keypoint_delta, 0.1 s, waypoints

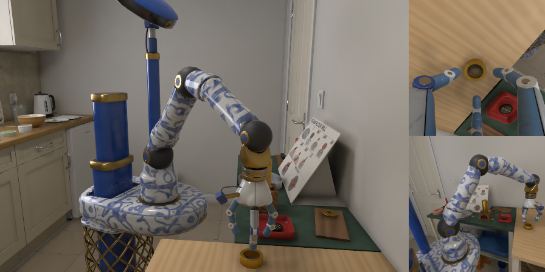R 118 396 715, -1 100 1, 8 -1 100, 69, tips 0 -43 147, 37 21 147, -37 21 147. Base. Camera 468, 0 20 98, 100 0 0

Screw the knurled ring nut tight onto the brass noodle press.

R499513496499500493502501502t500500500i500500500m500500500 B500500500
